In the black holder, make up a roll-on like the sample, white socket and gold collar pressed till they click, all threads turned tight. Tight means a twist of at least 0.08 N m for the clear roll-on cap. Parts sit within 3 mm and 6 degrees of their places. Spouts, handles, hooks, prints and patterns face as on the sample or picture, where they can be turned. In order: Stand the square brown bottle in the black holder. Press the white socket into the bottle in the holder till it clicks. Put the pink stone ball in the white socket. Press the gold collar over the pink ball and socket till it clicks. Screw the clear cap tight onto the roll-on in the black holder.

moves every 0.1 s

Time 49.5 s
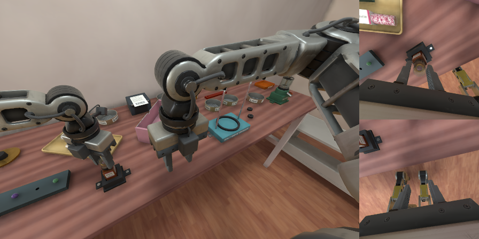C537 R500571299500600500587500550044e569512321 L443589310500600500596500473037e392521261

L500500501500446500500e502495501
L500500500500445500500
L500500500500445500500
L500500499500445500500
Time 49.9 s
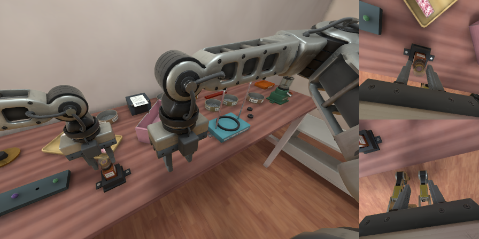C537 R500571299500600500587500550044e569512321 L443589311500600500586500551037e392519262

L500500500500445500500e501495500
L500500500500445500500
L500500500500445500500
L500500500500445499500e502494500
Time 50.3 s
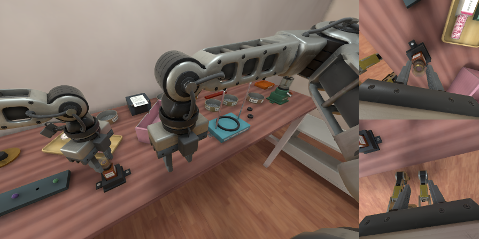C537 R500571299500600500587500550044e569512321 L443590310500600500521500598037e393518262

L500500500500445500500
L500500500500445500500
L501500500500445500500
L500500500500445500500
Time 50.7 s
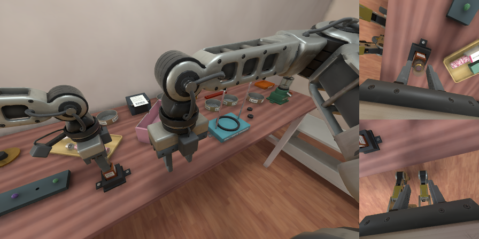C537 R500571299500600500587500550044e569512321 L443589311500600500435500576037e393516262

L500500500500445500500
L500500500500445500500e503491500
L500500500500445500500
L500500500500445500500
